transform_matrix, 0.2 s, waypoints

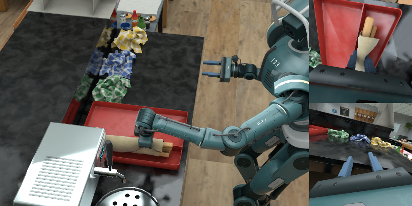R 393 -188 33, 100 1 -2, 2 -91 42, 47. L 569 369 84, 1 -37 -93, 0 93 -37, 21. Base. Camera 372 1545 1359, 11 -73 -67, -99 -16 1
right matrix: 0.014 0.016 1.000 0.393 0.420 -0.907 0.008 -0.188 0.907 0.420 -0.020 0.033; gripper: 0.047
left matrix: -1.000 -0.003 0.015 0.569 -0.009 0.928 -0.373 0.369 -0.013 -0.373 -0.928 0.084; gripper: 0.021
base: 0.000 0.000 0.000

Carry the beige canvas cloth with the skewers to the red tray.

right matrix: 0.005 0.012 1.000 0.393 0.430 -0.903 0.009 -0.189 0.903 0.430 -0.009 0.033
left matrix: -1.000 -0.001 0.015 0.569 -0.007 0.927 -0.374 0.370 -0.014 -0.374 -0.927 0.077; gripper: 0.016
